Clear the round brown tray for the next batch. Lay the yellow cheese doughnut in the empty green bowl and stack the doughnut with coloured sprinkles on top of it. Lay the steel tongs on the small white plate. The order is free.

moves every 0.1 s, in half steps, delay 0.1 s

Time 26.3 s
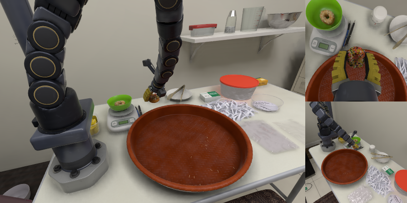C528 R494566388472580553589500546041e508487332

R436494532501462502500
R429492531500462500500
R418490532500464500500
R407494532500474500500
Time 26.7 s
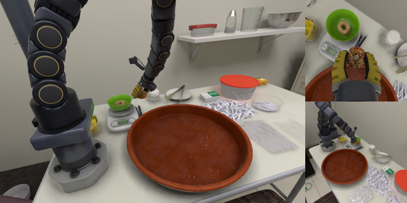C528 R480564396458580543572500570041e506485345

R403502533500484500500
R413512536500492500500
R430520535
R462516523
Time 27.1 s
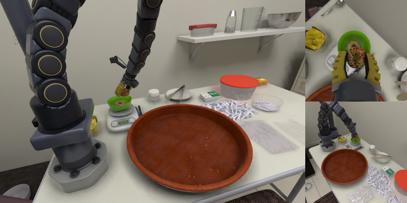C528 R459565404452580536561500580041e498486363

hold
hold
hold
R500500500
